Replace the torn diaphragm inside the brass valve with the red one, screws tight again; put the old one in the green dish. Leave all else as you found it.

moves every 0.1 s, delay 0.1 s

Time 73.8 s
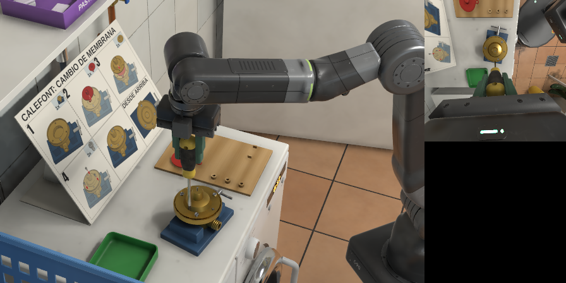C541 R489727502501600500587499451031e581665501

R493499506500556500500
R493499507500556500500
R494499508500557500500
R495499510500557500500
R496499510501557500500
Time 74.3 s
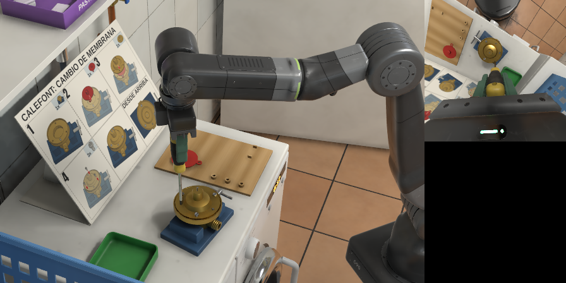C541 R484727506500600499499499400031e577667502

R497499510501557500500
R499499511500557501500
R501499511500556501500
R502499510500556500500
R502499509500557500500
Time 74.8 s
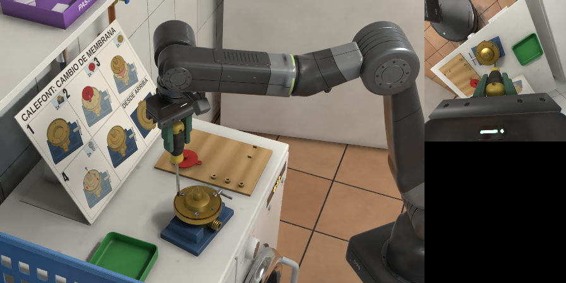C541 R483727512500600500412500453031e576668504

R502499509500557500500
R503499508500557501500
R504499506500557500500
R504499504500556500500
R503500503501556500500
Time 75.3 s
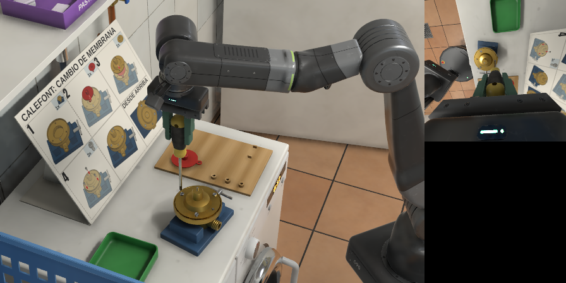C541 R484727516500600500417500556031e576667505

R502503502501557500500
R502506501500553500500
R502505500500533500500
hold
R501499499500502501500
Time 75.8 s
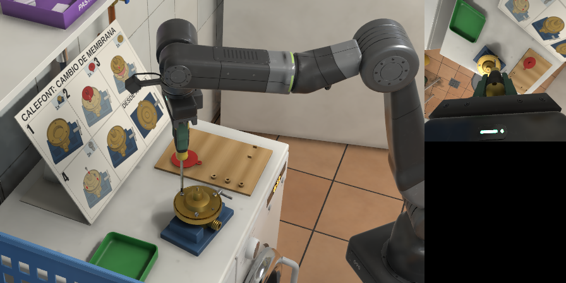C541 R485729516500600500474500597031e576667505

hold
R502499500500500500500
hold
R502502500
R502505501500496500500
R502504500500477500500
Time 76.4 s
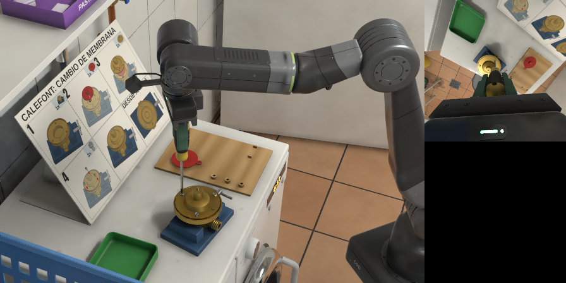C541 R485730516500600500474500597031e577667506

R501502500500456500500
R501502499500446500500
R501502499500444500500
R501502499500444500500
R500501500500444500500
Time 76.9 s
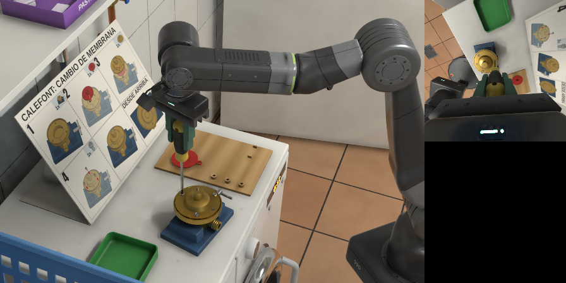C541 R485730516500600500410500544031e577667505

R500501500500444500500
R501501499500444500500
R501501499500444501500
R501501499500444501500
R501501499500444500500
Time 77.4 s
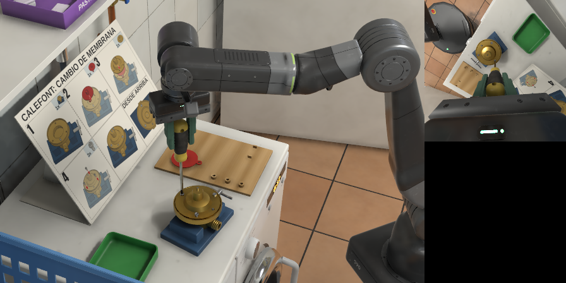C541 R485730516500600500417500444031e577667505

R501501499500443500500
R501501499500443500500
R501501499499444500500
R501501499499444500500
R501501499499444500500
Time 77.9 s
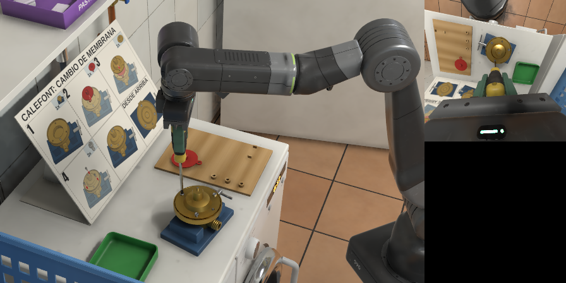C541 R485730516501600500519500402031e577667505

R501501499499444501500
R501501499499444500500
R501501499499444500500
R501501499499444500500
R502501500499444500500
